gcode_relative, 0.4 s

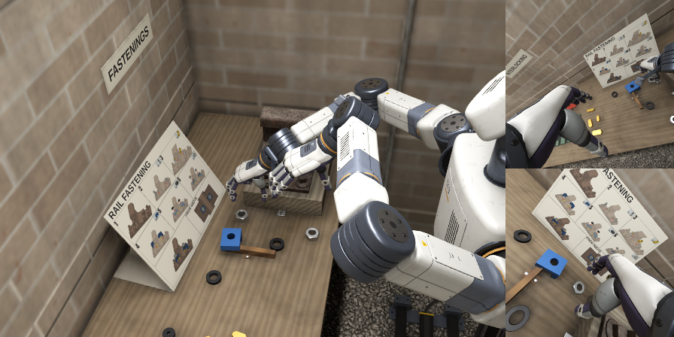R 597 -313 124, 1 -3 -100, 100 -7 1, 74, tips 15 2 125, 23 92 126, 7 91 125, -10 41 66, -21 39 59. L 446 -69 399, 0 0 -100, -100 0 0, 96, tips 15 12 123, 21 -106 124, 4 -106 125, -13 -107 122, -28 -104 102. Base. Camera 458 796 1223, 8 -74 -66, -100 -6 -6

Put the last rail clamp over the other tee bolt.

T1 G91 G1 X39.8 Y56.7 Z-23.6 A8.1 B0.6 C2.7 S74.3
